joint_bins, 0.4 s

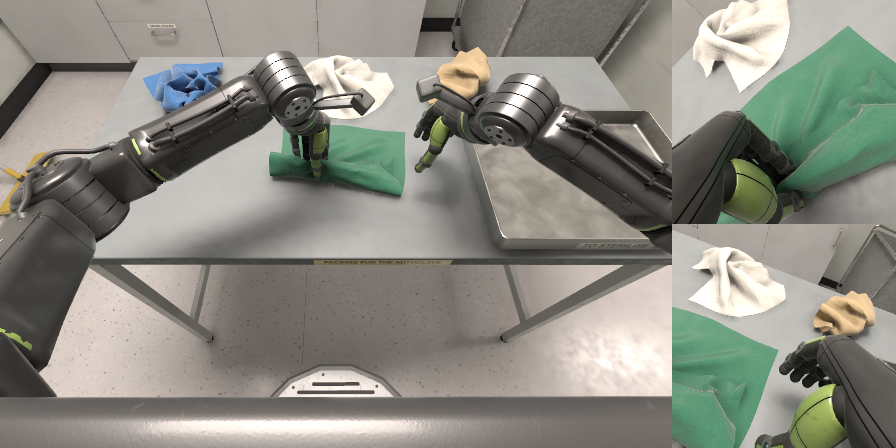R joints 54 47 -56 114 41 -75 72, 521 -157 893, 7 29 -95, 99 -16 2, 66, tips 15 6 124, 21 87 125, 4 87 125, -13 88 122, -28 90 109. L joints 65 21 -67 91 48 -85 55, 524 30 848, -22 -3 -98, -97 14 21, 11, tips 14 -25 125, 22 -50 126, 4 -52 126, -13 -53 121, -28 -49 109. Torso joints 371. Base. Head 0 58. Camera 92 -1 1325, 53 0 -85, 0 -100 0

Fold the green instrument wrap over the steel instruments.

110 131 119 153 66 134 146 174 128 128 128 128 128 128 128 128 128 128 128 128 128 128 128 139 109 133 81 160 109 103 0 128 128 128 128 129 127 128 128 128 128 128 128 128 128 128 128 128 128 128 128 128
